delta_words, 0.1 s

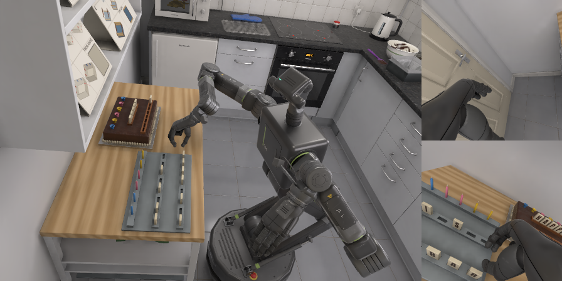R -29 903 1030, -3 98 -21, -100 -4 -2, 20, tips 15 29 125, 24 64 126, 6 64 125, -10 41 66, -22 39 60. L 253 741 492, 0 100 1, 75 0 66, 96, tips 15 12 123, 21 -106 124, 4 -106 125, -13 -107 122, -28 -104 102. Base. Camera 999, 8 64 76, 99 -12 0

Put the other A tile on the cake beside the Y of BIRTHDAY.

R right 22 down 16 near 42 tipaway 0t500500500i500500500r500500500l500500500 L near 1 tipaway 0 B500500500
